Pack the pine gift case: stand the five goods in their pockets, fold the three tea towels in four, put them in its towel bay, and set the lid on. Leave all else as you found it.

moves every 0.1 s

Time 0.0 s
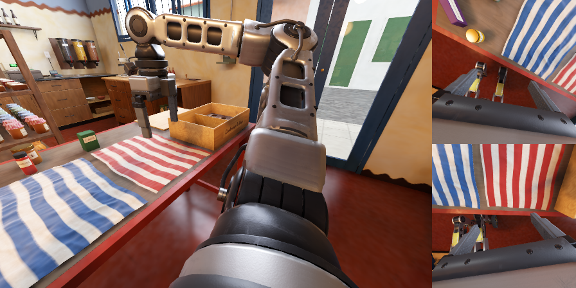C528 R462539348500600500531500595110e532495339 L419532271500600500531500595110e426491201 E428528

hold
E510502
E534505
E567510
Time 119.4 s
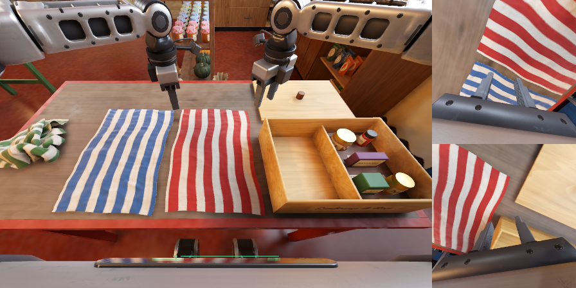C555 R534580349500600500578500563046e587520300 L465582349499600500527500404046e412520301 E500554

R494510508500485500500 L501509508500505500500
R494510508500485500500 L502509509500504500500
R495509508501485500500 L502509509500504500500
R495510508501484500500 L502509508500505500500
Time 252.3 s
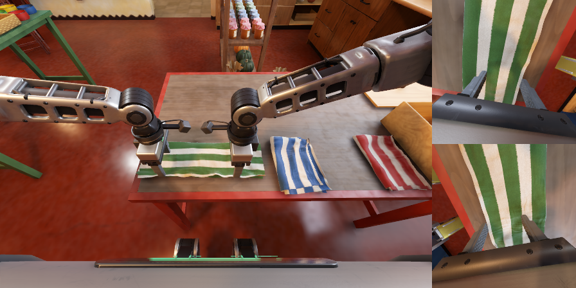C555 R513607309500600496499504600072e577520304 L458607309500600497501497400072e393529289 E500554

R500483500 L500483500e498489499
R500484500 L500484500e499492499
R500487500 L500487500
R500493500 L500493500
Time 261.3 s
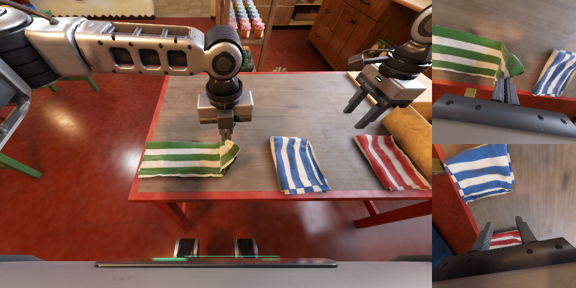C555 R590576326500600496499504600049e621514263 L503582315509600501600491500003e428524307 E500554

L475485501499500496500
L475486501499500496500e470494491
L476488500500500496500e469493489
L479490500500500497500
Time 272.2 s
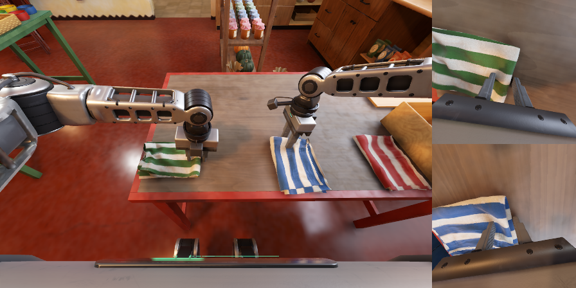C555 R559611332500599489499511599039e602523290 L482611315489599500599511501037e418544301 E500554

R500501497498500500494 L496501500500500502495
R500501497 L496501500500500502500
R500501497498500500496 L496501501500500503496
R500501496497500500500 L496501501500500503500
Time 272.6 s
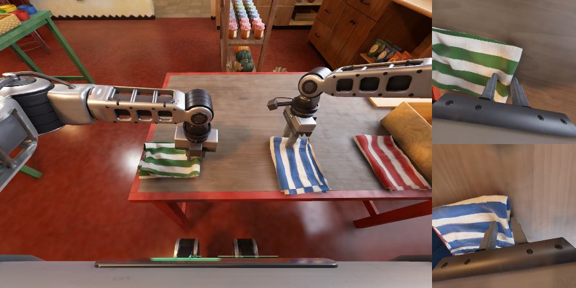C555 R559611331500599487499513599029e602524290 L480611315486599500599514501028e418544302 E500554

R500501496497500500494 L496501500500500503492
R500501496497500500500 L496501500500500503500
R500501497497500500497 L497501500500500504497
R500501497496500500500 L497501500500500504500
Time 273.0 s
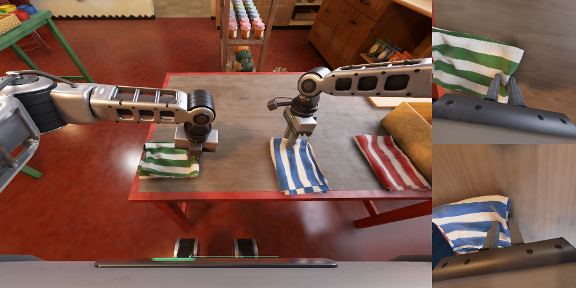C555 R559611330500599483499517599021e601524291 L479611315482598500598518501018e419543302 E500554

R500501497496500500494 L497501500500500505495
R500501496495500500500e495500504 L496501500500500506500
R500501496495500500493e495499504 L496501500500500505493
R500501495495500500493 L495501500500500504493
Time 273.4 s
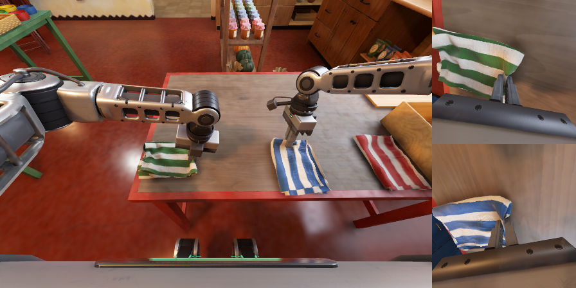C555 R559611329500597476499524597007e600524292 L478610315475597500597525500006e422543303 E500554

R500500496497500500500 L496501500
R500501497498500500500
hold
hold
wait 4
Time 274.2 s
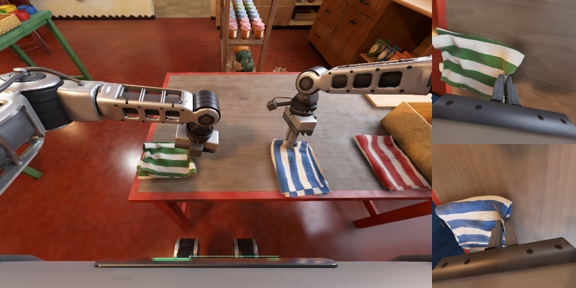C555 R559611328500597474499526596007e599524292 L477610315474596500596526500005e422542303 E500554

R500499500 L499501500
R500498500501500500500 L498499500500500499500
R500495500502500500495 L498496500500500498500
R500492499 L498493500500500498500
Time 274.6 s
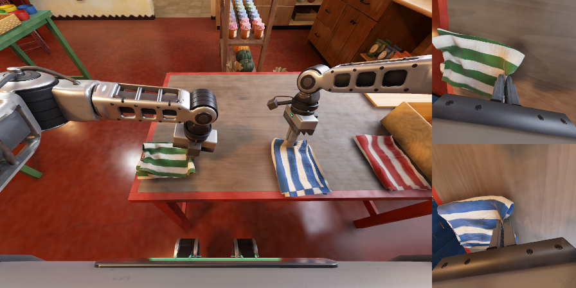C555 R559609327500597475499525597003e600523291 L477609315475597500597525500004e421542303 E500554

R501490499503501500500 L498490500500500498500
R500488499503500500500 L498488500500500497500
R500486498503500500500 L498486500500500497500
R500485498503500500500 L497485500500500497500
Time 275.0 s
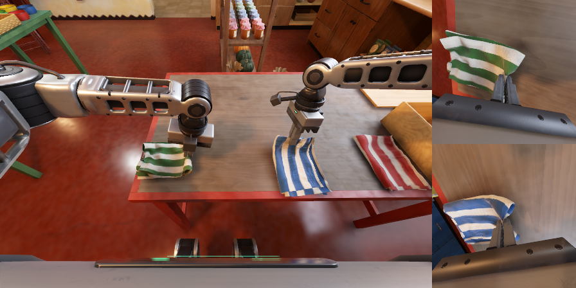C555 R559603326500598479499521598003e603520289 L476603315479598500598521500004e417540302 E500554

R500483498503500500500 L496483500500500496500
R500481497503500500500 L495482500500500496500
R500480496504500500500e507488491 L494480500500500497500e487487497
R500479495504500500500e507486490 L493479500499500497500
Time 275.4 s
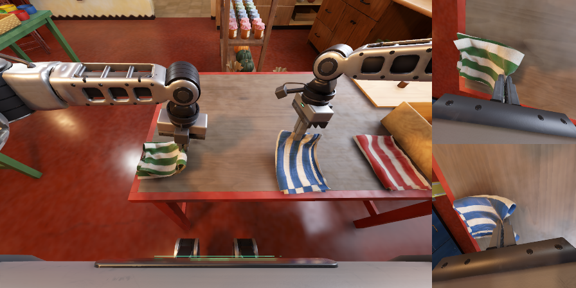C555 R559595325500599485499515599003e606516285 L473595315485599500599515500004e412535301 E500554

R500477494504500500500 L493477500500500496500
R500476494504500500500 L492476500500500495500
R500476494504500500500 L492476500500500496500
R500475495504500500500 L492475500500501496500
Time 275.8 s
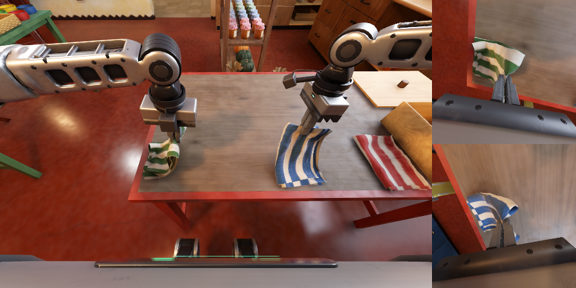C555 R559584322500600491499509600003e610512280 L470584315491600500600509500004e405531298 E500554

R500475495503500500500 L492475500499502496500
R500475495503500500500 L492475501499504497500
R500476496 L494476501500505498500
R500476496502500500500 L495476501500506498500
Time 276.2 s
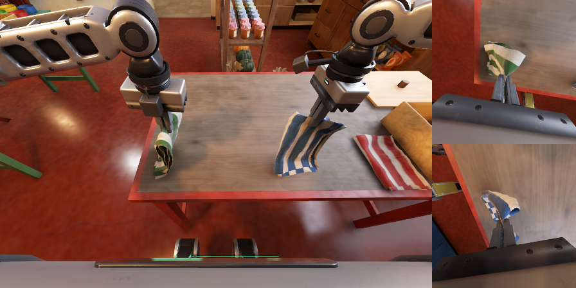C555 R559573320500600495499505600003e613509275 L467573315496600500600504494004e400526295 E500554

R500476497502500500500e502490493 L494476501500507498500
R500476497502500500500e501489493 L494475500500508498500
R500476497 L495476500499508499500
R500478498501500500500 L495478501499508499500
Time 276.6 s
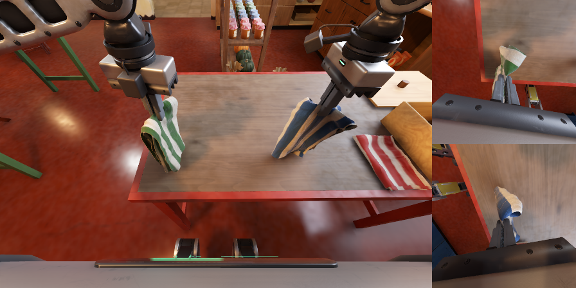C555 R559564319500600498499502600003e614504272 L464564315498600500599502483004e398522293 E500554

R500481499501500500500 L496481501500506499500
R500485499 L496485501500505499500
R500490498501500500500 L498490501
R500494499 L499494500500502500500
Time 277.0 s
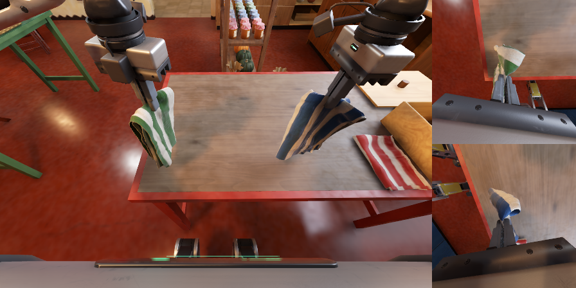C555 R559557318500600500499500600003e614503271 L463557316500600500597500476004e397519292 E500554

R500497500
hold
hold
hold
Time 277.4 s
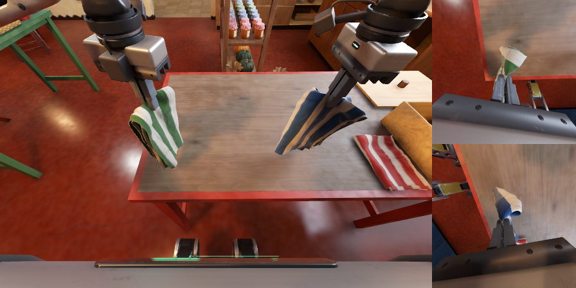C555 R559556318500600500499500600003e614503271 L463556315500600500597500475004e397519292 E500554

hold
hold
hold
hold
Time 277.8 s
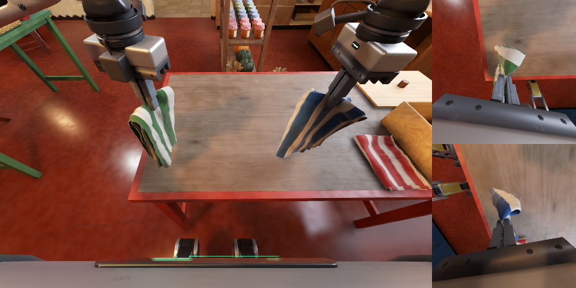C555 R559556318500600500499500600003e614503271 L463556315500600500597500475004e397519292 E500554

hold
hold
hold
hold
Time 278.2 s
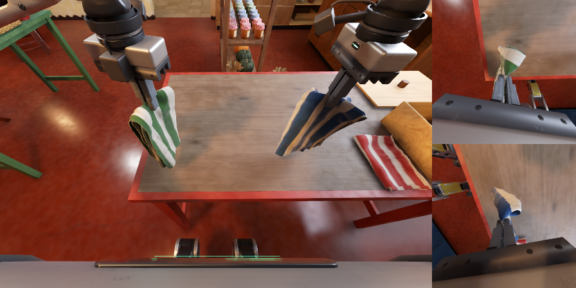C555 R559556318500600500499500600003e614503271 L463556315500600500597500475004e397519292 E500554

hold
hold
hold
hold
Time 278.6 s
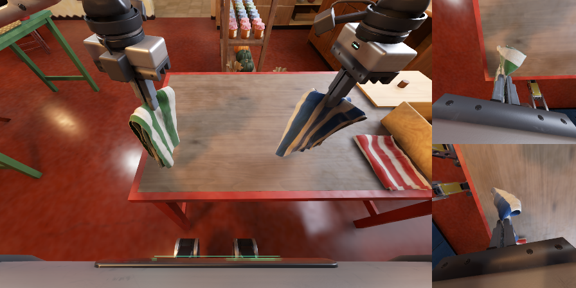C555 R559556318500600500499500600003e614503271 L463556315500600500597500475004e397519292 E500554

hold
hold
hold
hold
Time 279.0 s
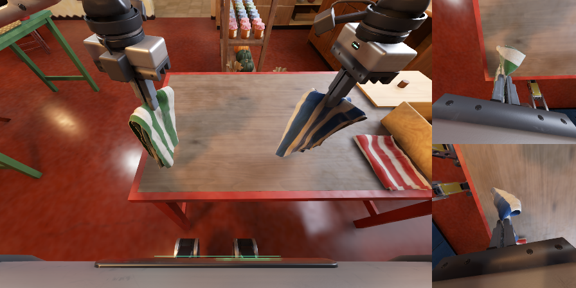C555 R559556318500600500499500600003e614503271 L463556315500600500597500475004e397519292 E500554

hold
hold
hold
hold
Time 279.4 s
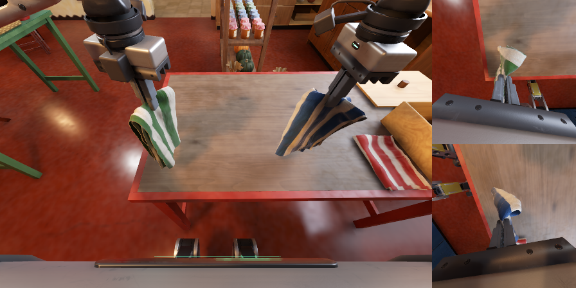C555 R559556318500600500499500600003e614503271 L463556315500600500597500475004e397519292 E500554

hold
hold
hold
hold
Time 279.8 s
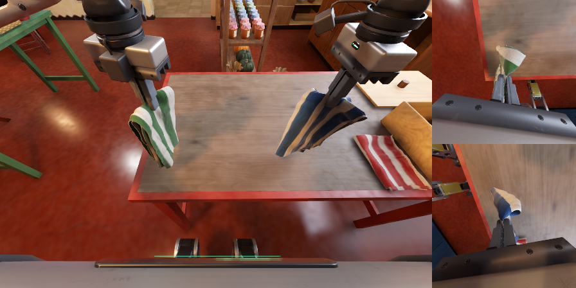C555 R559556318500600500499500600003e614503271 L463556315500600500597500475004e397519292 E500554

hold
hold
hold
hold
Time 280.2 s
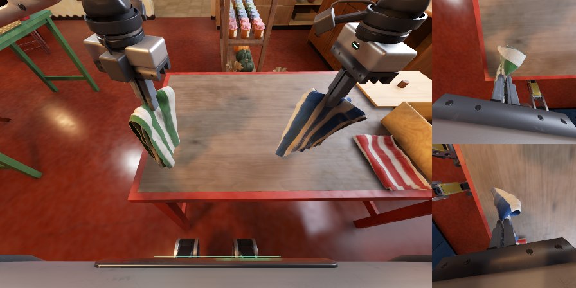C555 R559556318500600500499500600003e614503271 L463556315500600500597500475004e397519292 E500554

hold
hold
hold
hold
hold
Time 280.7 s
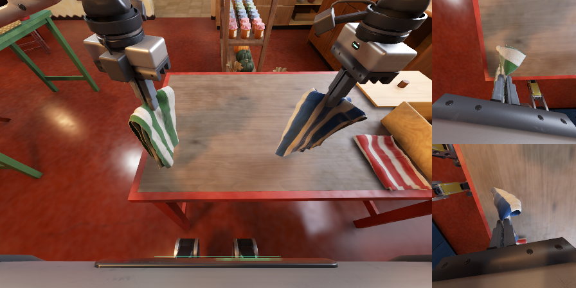C555 R559556318500600500499500600003e614503271 L463556315500600500597500475004e397519292 E500554

hold
hold
hold
hold
hold
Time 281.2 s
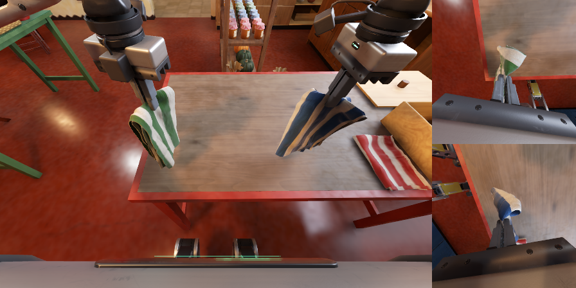C555 R559556318500600500499500600003e614503271 L463556315500600500597500475004e397519292 E500554

R500499500 L500499500e499496499
R500494500e500492499 L500494500e499491499
R500486500e500485499 L500486500e499485499
R500479500e500481500 L500479500e500481500
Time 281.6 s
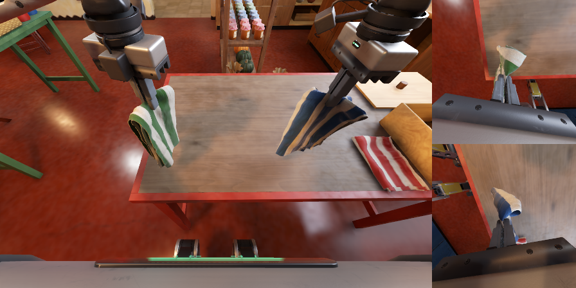C555 R559556318500600500499500600003e614502271 L463556316500600500597500475004e397518292 E500554

R500474500e500478500 L500475500e500478500
R500476500e500478500 L500476500e500478500
R500479500e500479500 L500478500e500479500
R500480500e500479500 L500480500e500479500
